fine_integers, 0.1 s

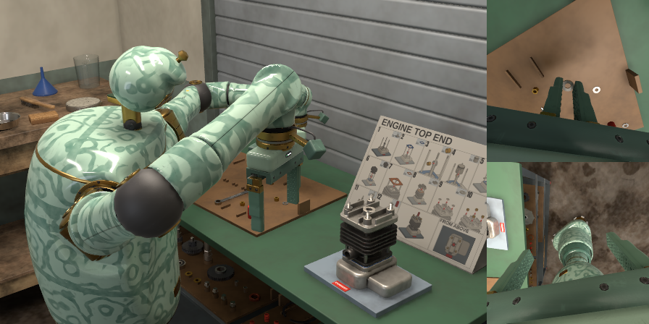R 400 -231 346, 0 0 -100, -44 -90 0, 110. L 405 566 105, 1 1 -100, 13 -99 0, 17. Base. Camera 470 -1203 833, -12 92 -38, 99 12 -3
39960,-23089,34559,30583,-7092,-7,11000,40506,56630,10509,-31298,-2045,-188,1652,0,0,0

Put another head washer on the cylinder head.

39960,-23101,34555,30594,-7094,-8,11000,43243,50596,12559,-31438,555,-98,1301,14,14,3
